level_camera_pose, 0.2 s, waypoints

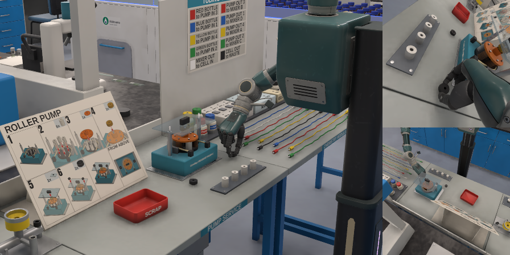R 144 744 1842, 2 100 -1, -69 1 -72, 10, tips 15 30 124, 16 65 126, 7 45 62, -10 43 56, -22 42 51. Base. Camera 768, 0 33 94, 100 0 0
R536686710502600499431501428010t500500500i500500500m500500500r500500500l500500500 B500500500

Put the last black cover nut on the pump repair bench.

R536688710501600500431501428000t500507498i500492497l501499500
